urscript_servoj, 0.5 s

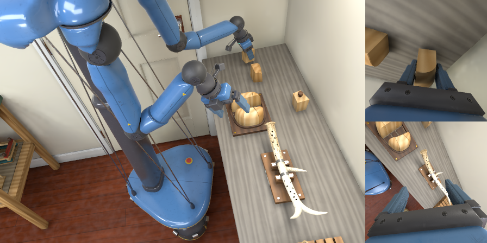R joints -11 -7 145 1 -110 108, 414 -150 333, 47 10 -88, 88 -15 46, 94. L joints 36 6 81 1 -70 -8, 453 479 55, 25 16 -95, -47 88 2, 47. Torso joints 815. Base. Camera 480 -820 1130, -23 60 -77, 97 15 -17
servoj([-0.1881, -0.1173, 2.5363, 0.0091, -1.9147, 1.8923]) # right
rq_move(0) # right
servoj([0.6252, 0.1032, 1.4150, 0.0221, -1.2150, -0.1434]) # left
rq_move(126) # left
set_torso([0.815])
set_base([0.000, 0.000, 0.0000])

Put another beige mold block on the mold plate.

servoj([0.4854, -0.1015, 1.8614, 0.0299, -1.3290, 0.2721]) # left
rq_move(143) # left
set_base([0.000, 0.000, -0.0001])
